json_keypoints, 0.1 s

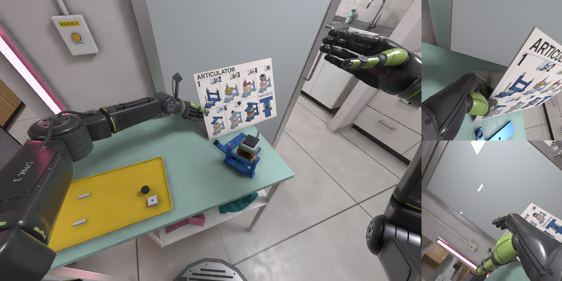R 473 -229 461, 10 99 10, 99 -11 12, 96, tips 15 -12 123, 21 106 124, 4 106 125, -13 107 122, -28 104 102. L 705 67 122, 20 -88 -43, -76 -42 50, 0, tips 15 -41 124, 21 -55 124, 4 -55 125, -12 -54 122, -28 -54 110. Base. Camera 104 4 568, 69 5 -73, 7 -100 0
{"right": {"points": [461.3, -347.7, 448.4, 415.7, -222.6, 453.7, 530.1, -235.2, 467.5], "thumb": [14.9, -12.0, 123.1], "index": [21.1, 105.6, 124.2], "middle": [3.9, 106.3, 125.3], "ring": [-12.5, 106.7, 121.6], "little": [-28.1, 104.4, 102.2]}, "left": {"points": [681.1, 172.3, 173.8, 697.9, 62.6, 127.2, 713.1, 70.9, 117.3], "thumb": [15.1, -41.1, 123.8], "index": [20.9, -55.4, 124.0], "middle": [3.6, -54.7, 125.1], "ring": [-12.4, -54.4, 121.9], "little": [-27.6, -54.3, 109.6]}, "base": [0.0, 0.0, 0.000]}

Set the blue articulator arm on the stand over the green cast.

{"right": {"points": [461.1, -347.7, 448.7, 415.5, -222.5, 453.7, 530.0, -235.1, 467.6]}, "left": {"points": [677.0, 181.2, 174.5, 693.8, 71.5, 127.9, 709.0, 79.8, 117.9], "thumb": [15.9, -52.5, 119.0], "index": [20.8, -53.5, 123.0], "middle": [3.9, -50.2, 123.2], "ring": [-12.4, -50.7, 120.2]}, "base": [0.0, -0.2, 0.000]}
